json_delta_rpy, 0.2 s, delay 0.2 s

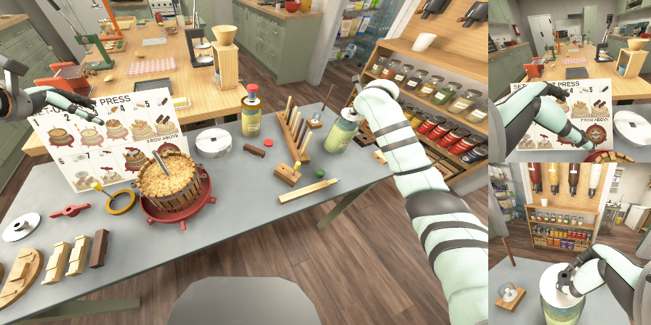R 683 -415 194, 63 10 -77, 16 -99 1, 11, tips 13 22 104, 13 53 105, 6 38 53. L 490 354 319, 41 -49 -77, -76 -64 0, 81, tips 13 10 103, 18 -89 104, 3 -89 105. Base. Head 0 42. Camera 154 0 541, 63 0 -77, 0 -100 0

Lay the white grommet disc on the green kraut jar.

{"right": {"position": {"x": -0.8, "y": 0.3, "z": -3.2}, "grip": 0.00}}
